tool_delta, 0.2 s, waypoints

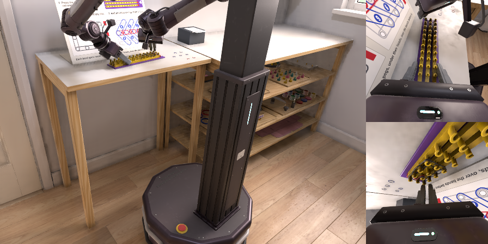R -122 378 1334, 4 75 66, -100 0 6, 7. L -234 396 1182, 52 68 52, 71 0 -70, 50. Base. Camera 1216, 3 51 86, 100 -7 0

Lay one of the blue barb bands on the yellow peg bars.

R499501501500500500502 L489504507500497500501 B500500500
